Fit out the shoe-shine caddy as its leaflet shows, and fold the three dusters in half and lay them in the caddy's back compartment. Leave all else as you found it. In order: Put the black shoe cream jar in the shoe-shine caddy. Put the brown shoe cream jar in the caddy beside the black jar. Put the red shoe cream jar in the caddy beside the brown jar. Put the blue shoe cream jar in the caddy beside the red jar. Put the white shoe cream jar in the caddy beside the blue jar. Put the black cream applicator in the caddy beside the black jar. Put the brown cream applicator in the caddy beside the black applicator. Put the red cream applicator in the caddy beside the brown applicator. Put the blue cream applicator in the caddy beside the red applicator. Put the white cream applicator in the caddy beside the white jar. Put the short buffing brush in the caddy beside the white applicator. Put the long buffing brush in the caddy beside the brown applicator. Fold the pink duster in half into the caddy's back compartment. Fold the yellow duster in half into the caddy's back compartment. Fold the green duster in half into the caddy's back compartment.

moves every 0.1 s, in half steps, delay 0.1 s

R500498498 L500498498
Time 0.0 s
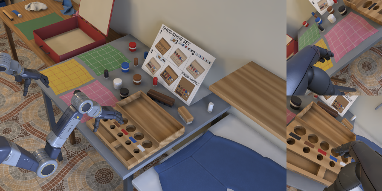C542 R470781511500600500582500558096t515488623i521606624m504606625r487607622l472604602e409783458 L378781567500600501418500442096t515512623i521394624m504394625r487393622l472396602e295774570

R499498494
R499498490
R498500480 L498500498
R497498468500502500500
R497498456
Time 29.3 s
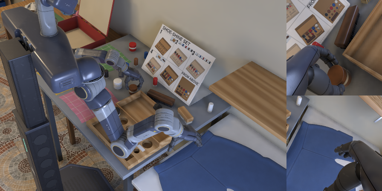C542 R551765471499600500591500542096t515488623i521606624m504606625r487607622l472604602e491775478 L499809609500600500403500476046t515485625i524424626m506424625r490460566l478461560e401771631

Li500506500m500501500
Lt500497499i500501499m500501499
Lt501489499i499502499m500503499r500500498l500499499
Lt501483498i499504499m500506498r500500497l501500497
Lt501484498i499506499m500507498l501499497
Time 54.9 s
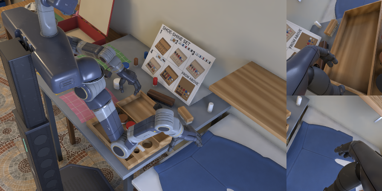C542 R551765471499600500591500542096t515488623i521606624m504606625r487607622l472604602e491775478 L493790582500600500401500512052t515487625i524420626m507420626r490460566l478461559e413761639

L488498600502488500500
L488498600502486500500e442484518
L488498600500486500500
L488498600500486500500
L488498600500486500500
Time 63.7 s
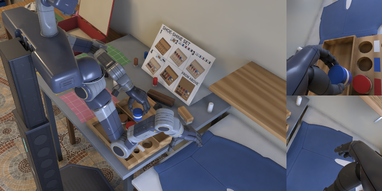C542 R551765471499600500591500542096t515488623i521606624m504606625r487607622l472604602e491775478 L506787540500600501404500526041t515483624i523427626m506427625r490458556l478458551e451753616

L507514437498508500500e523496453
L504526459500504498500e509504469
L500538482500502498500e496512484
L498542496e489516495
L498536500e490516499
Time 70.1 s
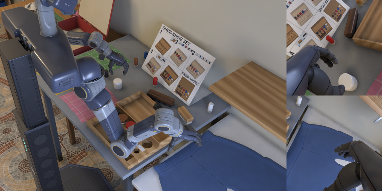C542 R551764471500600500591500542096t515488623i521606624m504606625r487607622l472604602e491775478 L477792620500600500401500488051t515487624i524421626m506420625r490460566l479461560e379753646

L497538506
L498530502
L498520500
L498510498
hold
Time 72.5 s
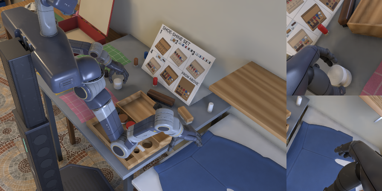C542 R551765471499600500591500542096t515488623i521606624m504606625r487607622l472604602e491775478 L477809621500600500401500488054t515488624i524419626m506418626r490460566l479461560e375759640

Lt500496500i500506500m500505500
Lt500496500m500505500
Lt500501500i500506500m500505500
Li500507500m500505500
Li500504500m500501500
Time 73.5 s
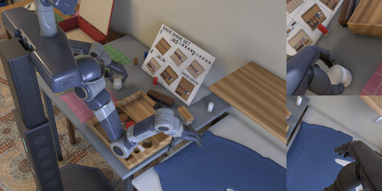C542 R551764471500600500591500542096t515488623i521606624m504606625r487607622l472604602e491775478 L476809621500600500401500488041t515483624i524427626m506426625r490460564l479461557e375759640

Lr500500497
Lr500500497l500500498
Lt501484497r500500497l500500498
hold
L498496500r500499497l500499498
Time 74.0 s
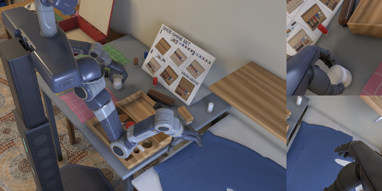C542 R551765471499600500591500542096t515488623i521606624m504606625r487607622l472604602e491775478 L477809621500600500401500488041t515483625i524428626m506427625r490460560l479461554e375759640

L498492500
R498500498 L498484498
R500500496 L498474498r500499499l500499499e505488512
R499498494500502500500 L498462498e508484515
R499498494 L498452500e510482517
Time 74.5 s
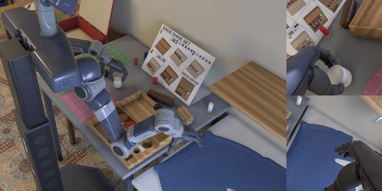C542 R551765471499600500591500542096t515488623i521606624m504606625r487607622l472604602e491775478 L477806621500600500401500488041t515483624i524428626m506427625r490459557l479459552e375757641

R501500494500502500500 L500442498r499499499l500499499e512480519
R501500492 L500434496
R501500490500502500500 L502440484500502500500
R503500490500504500500 L510454465500504500500
R505500487 L520472444500506500500
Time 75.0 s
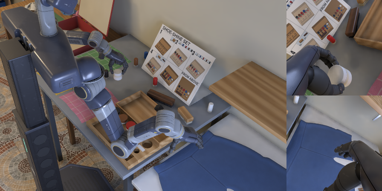C542 R552765469499600500592501540096t515488623i521606624m504606625r487607622l472604602e491774477 L477791620500600500401500488041t515483624i524428626m506427625r490458556l478458551e378752646

R505500487500502500500 L526488427500508500500
R504500485500504498500 L528496419500510500500e579510502
R504500485500504498500 L529500416500510500500e584508497
R504500483500504500500 L530500418502510500500
R506500481500504500500 L527498417500510500500
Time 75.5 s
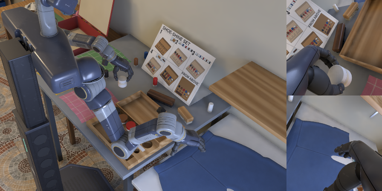C542 R554765465500600500593500537096t515488623i521606624m504606625r487607622l472604602e492774476 L485787598500600500400500497041t515483624i524428626m506427625r490458556l478458551e397754647

R506500481500506500500 L527498417500510500500
R506500481500506500500 L527500417500510500500
R508500479500506500500 L528500419500510498500e581498469
R508500479500506498500 L530498418500510498500
R508500479500506498500 L530498418500510500500
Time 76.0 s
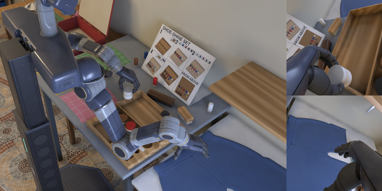C542 R557766459499600500595501532096t515488623i521606624m504606625r487607622l472604602e493772475 L494787576500600500400500506041t515483624i524428626m506427625r490458556l478458551e420757640

R508500477500506500500 L528498419498510500500
R508500477500506500500 L528498419498510498500e568490455
R506500479500506500500 L528498419500510498500e565486453
R506500481500506498500 L528498419500510498500e563486447
R506500483500506498500 L528500419500512500500e556486444
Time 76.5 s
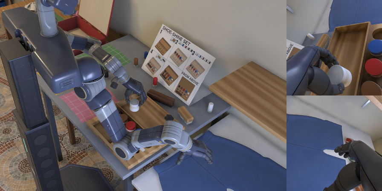C542 R560766453499600500596500527096t515488623i521606624m504606625r487607622l472604602e494771473 L502787553500600500401500515041t515483624i524428626m506427625r490458556l478458551e440754628

R504500483500506500500 L528500419500510500500e552484442
R504498483 L528498419500510498500e550482438
R504498485500504500500 L528498419498510498500e546484437
R505500487500504498500 L528496419498510498500e541480435
R503500490498504498500 L528498419500510498500
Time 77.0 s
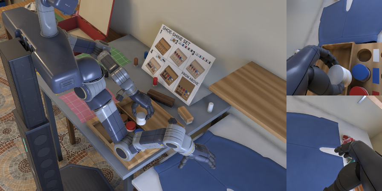C542 R562767449500600501598500522096t515488623i521606624m504606625r487607622l472604602e495770471 L511788531499600500403499525041t515483624i524428626m506427625r490458556l478458551e455750611

R501498490 L528498421500510498500
R501498492500502500500 L523506429498510500500
R501498492500504500500 L518514444498506498500
R501498492 L512528465500504498500
R499498494 L504538483
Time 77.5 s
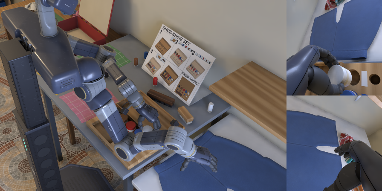C542 R563767446500600500598500519096t515488623i521606624m504606625r487607622l472604602e495769471 L518790512500600500405500533041t515483624i524428626m506427625r490458556l478458551e462746594

R500498496 L500542496e495510492
R500498498500502500500 L498536500
R498498498 L496526500
L496516500
R498498498 L498508500
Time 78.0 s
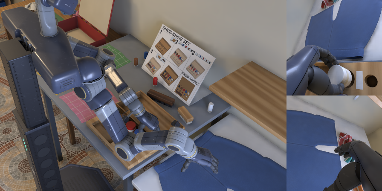C542 R564767445500600500598500518096t515488623i521606624m504606625r487607622l472604602e496768470 L519799510500600500406500533041t515483624i524428626m506427625r490458556l478458551e461749591

hold
R496498500
L496498502
hold
hold
hold
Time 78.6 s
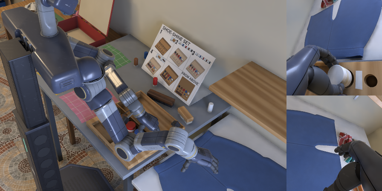C542 R564767445500600500598500518096t515488623i521606624m504606625r487607622l472604602e496768470 L519801510500600500406500533041t515483624i524428626m506427625r490458556l478458551e460749591

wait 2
L496498500
L494500501
L494504501
L496508500
L498510500
L496510500
L496508500
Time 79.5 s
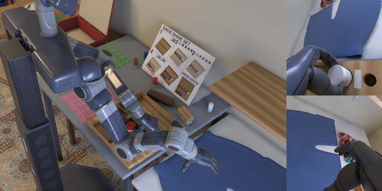C542 R564767445500600500598500518096t515488623i521606624m504606625r487607622l472604602e496768470 L518802510500600500406500533041t515483624i524428626m506427625r490458556l478458551e460750591

L496508500
L498508500
L498510500
L498510502
L496508502
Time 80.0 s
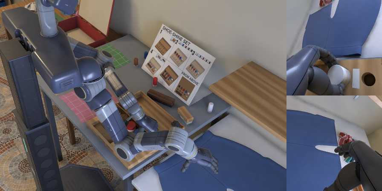C542 R564767445500600500598500518096t515488623i521606624m504606625r487607622l472604602e496768470 L518805510500600500406500533041t515483624i524428626m506427625r490458556l478458551e459751591

L496504500
L496502500
hold
R496498500
hold
L498502500t501492499i500504499m500504499
Lt500499500i500500501m500500501
Lt500501500i500498500m500498500
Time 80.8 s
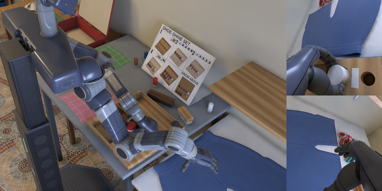C542 R564767445500600500598500518096t515488623i521606624m504606625r487607622l472604602e496768470 L518807510500600500406500533042t515484624i524427626m506427625r490458556l478458551e459752591

Lt500502500i500497500m500497500
Lt500503500i500496500m500496500
Lt500504500i500494500m500495500r500501502l500501501
Lt500502500m500495500r501503503l501503503
Lt500499500m500496500r500501506l500501504
L498496502m500496500r500501504l500501503
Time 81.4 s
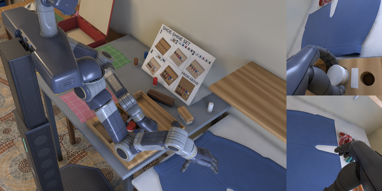C542 R564767445500600500598500518096t515488623i521606624m504606625r487607622l472604602e496768470 L518807510500600500406500533052t515488624i524421626m506422625r490459558l478459552e459752591

L498492502r500500503l501501505
L498482500r500500502
L498470500r500500502l501500504
L496458500m500501500r500500502l500500502e513480505
L496446502m500502500r500500502
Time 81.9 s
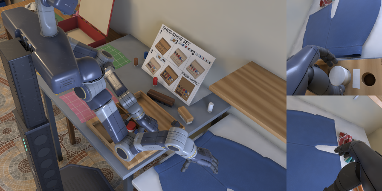C542 R564767445500600500598500518096t515488623i521606624m504606625r487607622l472604602e496768470 L518804510500600500406500533053t515486624i524420626m506418625r490460563l479461558e459751591

L493444509r500500502
L488446521500498500500
L479460545500496500500
L465480568500494500500e482508560
L459494585500492502500e470516574
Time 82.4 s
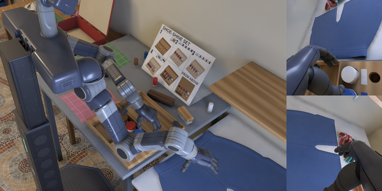C542 R564767445500600500598500518096t515488623i521606624m504606625r487607622l472604602e496768470 L516790515500600500405500532052t515486624i524420626m506420625r490460566l479461559e461748597

R496498502 L457496589500490502500e462520574
L455500591500490500500e455522573
L455500589500490500500
L457500589502492502500
L457500589502492502500e440516565
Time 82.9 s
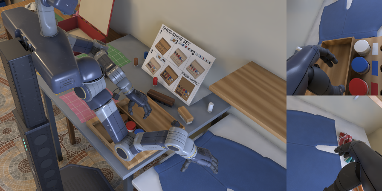C542 R564767445500600500598500518096t515488623i521606624m504606625r487607622l472604602e496768470 L505789539501600499403501523052t515486624i524420626m506420625r490460566l479461559e449753618

L457500591500490500500e432512563
L457498591500490500500e426510560
L457498591502492502500e423508554
L457498589502492502500e419504551
L457498589500490500500e413500547
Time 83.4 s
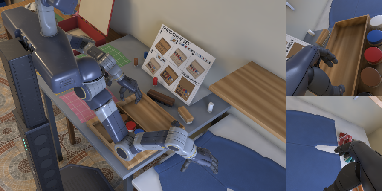C542 R564767445500600500598500518096t515488623i521606624m504606625r487607622l472604602e496768470 L494789564500600500401500515052t515486624i524420626m506420625r490460566l479461559e429757635

L457498589500490500500e408494544
L457500591500490502500e406490538
L457498589500492502500e403484532
L457498589500492500500e400480527
L457498591502490500500e399476519
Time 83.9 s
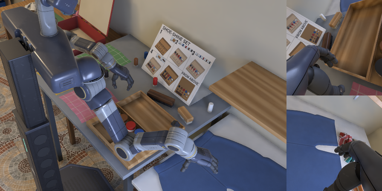C542 R564767445500600500598500518096t515488623i521606624m504606625r487607622l472604602e496768470 L484789586500600500400500507052t515486624i524420626m506420625r490460566l479461559e403756646

L457498591502490500500e401472511
L457498589500490500500e404468504
L457500589500490500500
L457498591500492500500
L457498591500492500500
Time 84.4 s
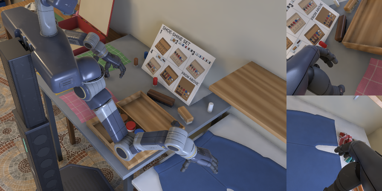C542 R564767445500600500598500518096t515488623i521606624m504606625r487607622l472604602e495768470 L472789613500600500400500497052t515486624i524420626m506420625r490460566l479461559e376748648

L457498591500490500500
L459500585500490500500
L464504576500492500500
L472514559500494500500e469480489
L482528536
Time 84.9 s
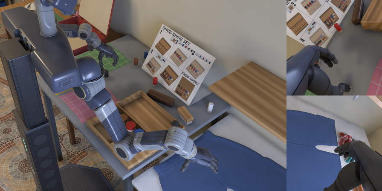C542 R564767445500600500598500518096t515488623i521606624m504606625r487607622l472604602e496768470 L461789636500600500401500489052t515486624i524420626m506420625r490460566l479461559e357740643

L490536517500498502500
L497536506
L498528502
L498520498
L498510498
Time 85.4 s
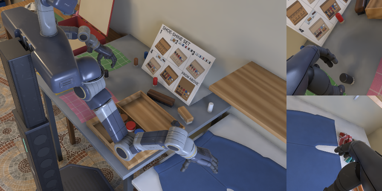C542 R564767445500600500598500518096t515488623i521606624m504606625r487607622l472604602e496768470 L459797641499600500401499487052t515486624i524420626m506420625r490460566l479461559e355741641

hold
L498500500
hold
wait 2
L498504498t500496500i500505500m500504500
L496508498t500495500m500505500
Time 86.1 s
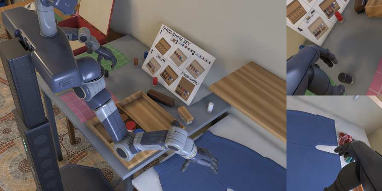C542 R564767445500600500598500518096t515488623i521606624m504606625r487607622l472604602e496768470 L459799641499600500401499487051t515486624i524420626m506420625r490460566l479461559e355742641

L496518500i500505500m500505500
L496524500t500499500i500501500m500501500
L496528498t501495499i500504499m500502499l500500499
L496528498t500498500i500502500m500502500l501500500
L496520500t500496500i500503500m500503500
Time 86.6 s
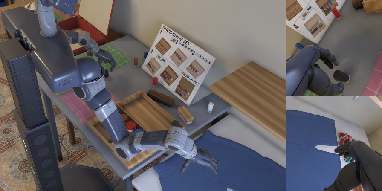C542 R564767445500600500598500518096t515488623i521606624m504606625r487607622l472604602e496768470 L458805641499600500401499487039t515480624i524427625m506426625r490460566l478461559e355745639

L498510498t500500501i500500501m500501500l500500501
L498504498i500499500
Lt500501500i500499500
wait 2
Lt500495500i500505500m500503501
Lt500494500i500506500m500504501
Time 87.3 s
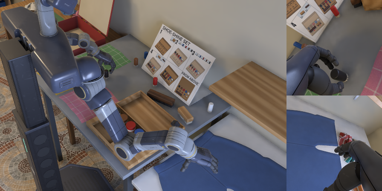C542 R564767445500600500598500518096t515488623i521606624m504606625r487607622l472604602e496768470 L458807641499600500401499487038t515479625i524427626m506427625r490460566l478461560e355746638

L498500500i500506500m500505500
Lt500495500i500506500m500506500
Lt500495500i500506500m500506500
Lt500495500i500506500m500505500
Lt500500499i500507500m500506500
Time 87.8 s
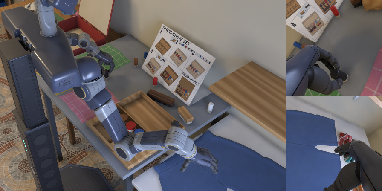C542 R564767445500600500598500518096t515488623i521606624m504606625r487607622l472604602e496768470 L458807641499600500401499487021t515472625i524436626m506435626r490460566l478461560e355746638

Lt500496499i499503499m500502499l501500499
Lt501490497i499503498m500503498r500499498l501499498
Lt501485496i499503498m500503497r500500497l501500497
Li499505498m500504498r500500497
Lt501488497i499506498m500506498r500500497l500500497
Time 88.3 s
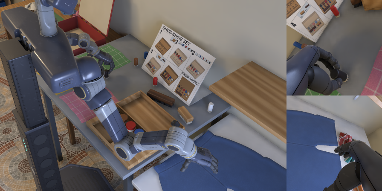C542 R564767445500600500598500518096t515488623i521606624m504606625r487607622l472604602e496768470 L458808641499600500401499487019t515470624i524437626m506436625r490460564l479461558e355746638

Li499507498r500500497
Lr500500497l501499498
Lr500500497l501499498
hold
L498494500r500499497l500500498
L498488500
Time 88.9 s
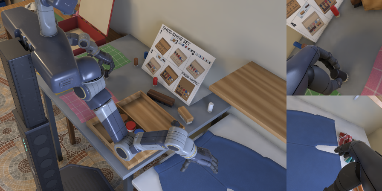C542 R564767445500600500598500518096t515488623i521606624m504606625r487607622l472604602e496768470 L458807641499600500401499487019t515471624i524438625m506436625r490460559l479460554e355746638

L498480498l500500498
L498472498
L498460498r499499499l500499499
L498450498
L497442494
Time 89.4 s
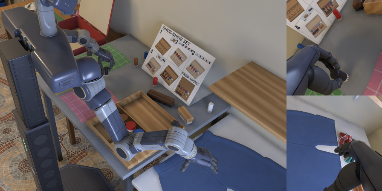C542 R564767445500600500598500518096t515488623i521606624m504606625r487607622l472604602e496768470 L458801641499600500401499487019t515471624i524438625m506436625r490459557l479460551e354743639

L499442488500502500500r500498499l500499500e500470516
L500456466500504500500e503480514
L502474441500508500500e507498507
L502488425500510500500e513512505
L503496415500510500500
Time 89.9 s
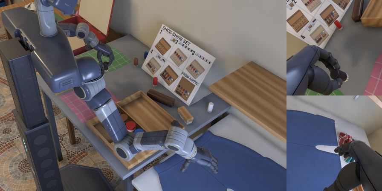C542 R564767445500600500598500518096t515488623i521606624m504606625r487607622l472604602e496768470 L458789636499600500401499489019t515471624i524438625m506436625r490457556l478458551e355739642

L505500413500512500500
L505500413500512500500
L503500413500512500500
L503500413500512500500
L503500413500512500500
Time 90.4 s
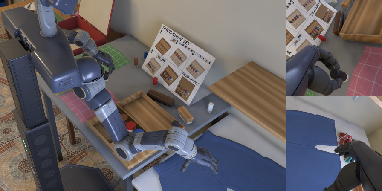C542 R564767445500600500598500518096t515488623i521606624m504606625r487607622l472604602e496768470 L460788611500600500400500501019t515471624i524438625m506436625r490457556l478458551e363746643

L503500413500512500500
L503500413500510500500
L505500413498510500500
L505500413500512500500
L503500413500512500500
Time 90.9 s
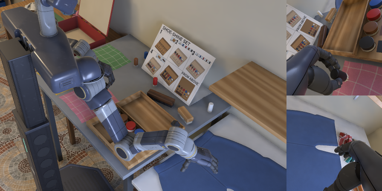C542 R564767445500600500598500518096t515488623i521606624m504606625r487607622l472604602e496768470 L462788587500600500401500511019t515471624i524438625m506436625r490457556l478458551e380758642

L503500413500512498500
L503500413500512498500
L503500413500512500500
L503500417500510500500
L500506428500510500500
